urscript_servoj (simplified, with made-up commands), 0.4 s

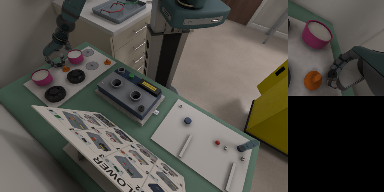R joints 92 69 74 0 0, 49 -687 22, 0 0 -100, -4 -100 0, 21, tips 15 28 124, 24 64 126, 6 63 126. Torso joints 738. Base. Camera 716 -421 563, -54 20 -81, 26 96 6
servoj([1.6090, 1.1961, 1.2976, 0.0037, -0.0022])
rq_move(200)
set_thumb([0.015, 0.028, 0.124])
set_index([0.024, 0.064, 0.126])
set_middle([0.006, 0.063, 0.126])
set_torso([0.738])
set_base([0.000, 0.000, 0.0000])

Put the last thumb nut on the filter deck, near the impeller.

servoj([1.6082, 1.1960, 1.2978, 0.0037, -0.0016])
rq_move(244)
set_thumb([0.016, 0.038, 0.122])
set_index([0.023, 0.058, 0.124])
set_middle([0.006, 0.058, 0.123])
set_base([0.000, 0.000, 0.0001])
